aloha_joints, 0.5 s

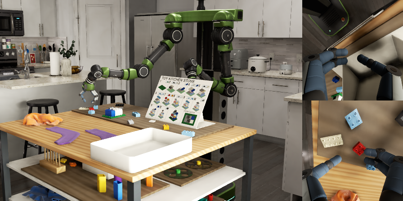R joints 18 41 57 149 73 52, 698 -473 941, -1 1 -100, -39 92 1, 49, tips 0 -34 130, 12 33 132, -12 33 132. L joints -26 -14 142 138 110 55, 342 169 994, 0 0 -100, 64 76 0, 20, tips 0 19 129, 12 -18 131, -12 -18 131. Torso joints 669. Base. Camera 2232 1605 1410, -71 -68 -18, -69 72 0
[-0.457, -0.248, 2.479, 2.415, 1.924, 0.960, 0.16, 0.000, 0.019, 0.129, 0.012, -0.018, 0.131, -0.012, -0.018, 0.131, 0.308, 0.717, 1.003, 2.608, 1.274, 0.905, 0.39, 0.000, -0.034, 0.130, 0.012, 0.033, 0.132, -0.012, 0.033, 0.132, 0.669, 0.000, 0.000, 0.000]

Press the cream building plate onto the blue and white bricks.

[-0.457, -0.248, 2.479, 2.415, 1.924, 0.960, 0.16, 0.000, 0.019, 0.129, 0.012, -0.019, 0.131, -0.012, -0.018, 0.131, 0.409, 0.784, 0.856, 2.676, 1.108, 0.777, 0.39, 0.000, -0.034, 0.130, 0.012, 0.032, 0.132, -0.012, 0.032, 0.132, 0.669, 0.000, 0.000, 0.000]
